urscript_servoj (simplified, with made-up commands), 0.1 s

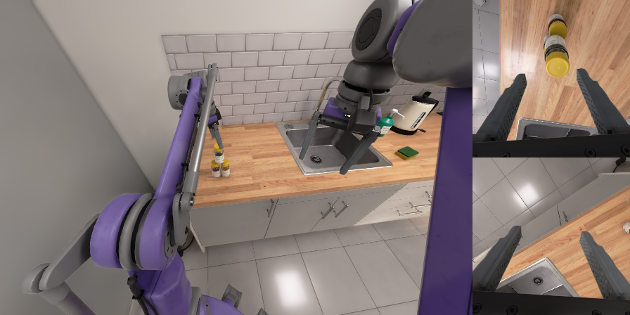R joints -29 14 36 -4 83 29, 351 0 1304, 0 0 -100, 0 100 0, 80. L joints 30 8 71 13 79 -64, 431 377 1154, 15 -10 -98, 54 84 0, 68. Torso joints 288. Camera 29 42 1569, 61 36 -71, 52 -86 0
right: servoj([-0.4988, 0.2455, 0.6268, -0.0648, 1.4530, 0.5032])
right: rq_move(0)
left: servoj([0.5208, 0.1456, 1.2391, 0.2298, 1.3755, -1.1145])
left: rq_move(37)
set_torso([0.288])

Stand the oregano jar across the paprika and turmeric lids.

right: servoj([-0.4988, 0.2446, 0.6267, -0.0648, 1.4525, 0.5033])
left: servoj([0.5381, 0.0342, 1.2037, 0.2343, 1.3788, -1.1320])
